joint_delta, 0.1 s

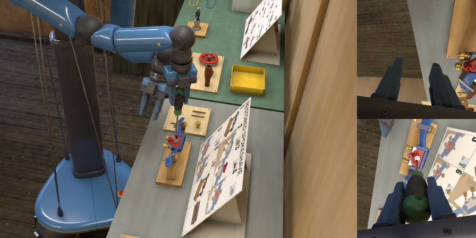R joints -54 62 45 -1 -107 50, 469 307 298, 0 -1 -100, -5 100 -1, 34. L joints 24 -18 135 28 -102 -56, 366 230 166, 37 -34 -87, 67 74 0, 42. Torso joints 791. Base. Camera 1532 4 1157, -73 21 -65, 24 97 4

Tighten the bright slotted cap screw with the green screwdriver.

R501497505499500209467 B500500500
